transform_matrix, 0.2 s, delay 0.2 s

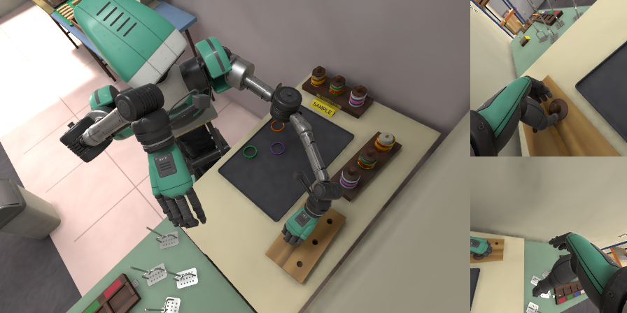R 586 -18 471, 0 0 -100, 99 -17 0, 96, tips 15 -12 123, 21 106 124, 4 106 125, -13 107 122, -28 104 102. L 651 188 48, 0 -1 -100, -21 98 -1, 38, tips 15 -21 124, 21 -73 125, 4 -73 126, -12 -74 121, -28 -75 109. Base. Camera 865 65 985, -53 5 -85, 40 89 -20
right matrix: 0.172 0.985 0.003 0.586 0.985 -0.172 0.000 -0.018 0.000 0.003 -1.000 0.471; gripper: 0.096; thumb: 0.015 -0.012 0.123; index: 0.021 0.106 0.124; middle: 0.004 0.106 0.125; ring: -0.013 0.107 0.122; little: -0.028 0.104 0.102
left matrix: -0.979 -0.206 0.002 0.651 -0.206 0.978 -0.013 0.188 0.001 -0.013 -1.000 0.048; gripper: 0.038; thumb: 0.015 -0.021 0.124; index: 0.021 -0.073 0.125; middle: 0.004 -0.073 0.126; ring: -0.012 -0.074 0.121; little: -0.028 -0.075 0.109
base: 0.000 0.000 0.000

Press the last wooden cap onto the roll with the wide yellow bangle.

right matrix: 0.172 0.985 0.003 0.587 0.985 -0.172 0.000 -0.017 0.000 0.003 -1.000 0.470
left matrix: -0.979 -0.206 0.006 0.651 -0.206 0.978 -0.025 0.188 -0.001 -0.025 -1.000 0.033; gripper: 0.022; thumb: 0.015 -0.028 0.124; index: 0.021 -0.065 0.125; middle: 0.004 -0.063 0.126; ring: -0.012 -0.066 0.121; little: -0.027 -0.067 0.109
